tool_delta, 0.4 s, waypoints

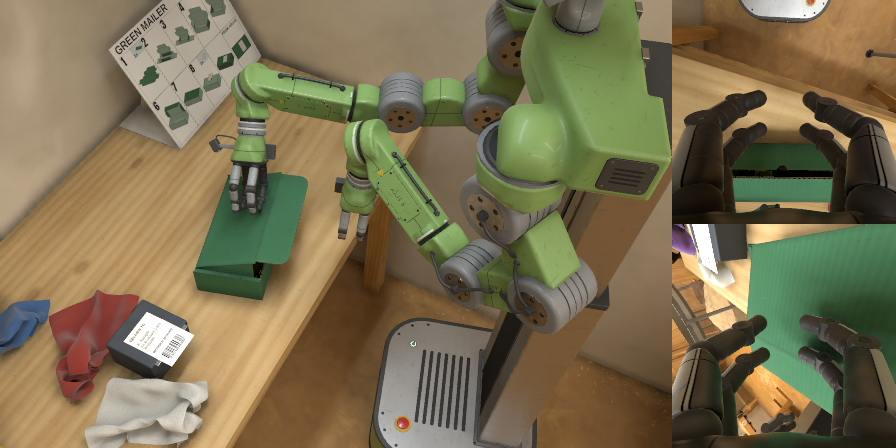R -161 1142 934, -6 74 -67, 18 67 72, 30, tips 19 -23 147, 18 23 146, -18 23 147, -18 -24 146. L 64 1159 899, -6 100 0, -17 -1 -99, 34, tips 18 25 147, 18 -25 146, -18 -25 146, -18 25 147. Base. Camera 2113, 2 79 61, 100 -2 0

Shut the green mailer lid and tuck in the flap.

R559541521500501500501t500500500i500500500m500500500r500500500 L500500500500500500500t500500500i500500500m500500500r500499500 B500500500
